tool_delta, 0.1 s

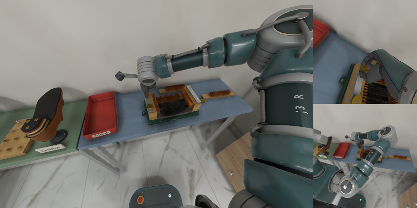R -54 382 416, 0 100 -1, -10 1 99, 21, tips 16 30 124, 23 65 124, 6 66 124, -10 41 58, -21 40 53. Base. Camera 1300, 0 75 66, 100 0 0

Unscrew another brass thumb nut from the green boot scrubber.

R499500499500501451485t500520493i499492497m500490496r499501498l500501498 B500500500
